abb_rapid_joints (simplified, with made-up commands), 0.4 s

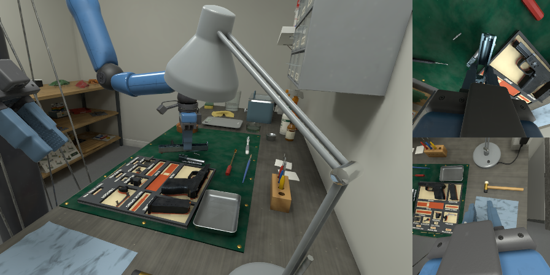R joints 27 -6 131 25 -92 -32, 468 -306 241, 62 15 -77, 24 -97 0, 27. L joints -7 14 86 -1 -100 34, 518 162 75, 0 1 -100, 46 -89 -1, 25. Torso joints 845. Base. Camera 765 -539 374, -23 91 -34, 96 26 5
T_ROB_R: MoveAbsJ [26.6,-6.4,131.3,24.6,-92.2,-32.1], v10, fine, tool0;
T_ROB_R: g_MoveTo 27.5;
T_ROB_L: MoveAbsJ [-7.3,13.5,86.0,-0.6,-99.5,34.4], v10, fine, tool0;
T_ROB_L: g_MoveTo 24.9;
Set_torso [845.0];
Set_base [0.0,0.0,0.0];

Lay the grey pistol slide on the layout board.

T_ROB_R: MoveAbsJ [26.7,-6.4,131.3,24.7,-92.2,-32.2], v10, fine, tool0;
T_ROB_L: MoveAbsJ [-14.5,12.7,87.2,-0.4,-100.2,70.6], v150, fine, tool0;
T_ROB_L: g_MoveTo 0.0;
Set_base [0.0,-0.2,0.0];
